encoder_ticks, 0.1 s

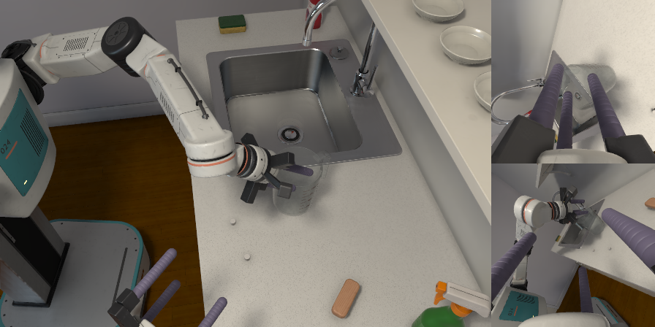R joints 161 93 34 100 0 -63 131, 598 -381 1168, 50 86 -7, 86 -50 -4, 116. L joints 114 -9 78 53 35 106 -10, 790 -102 1105, 69 32 -65, -33 -67 -67, 46. Torso joints 640. Camera 709 -664 1861, -3 61 -79, 100 5 0
3875,3108,2439,3188,2050,1326,3539,116,3344,1943,2935,2656,2451,3255,1934,46,640

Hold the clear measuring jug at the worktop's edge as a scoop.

3875,3108,2439,3189,2050,1327,3539,116,3333,1906,2912,2599,2449,3257,1910,46,640
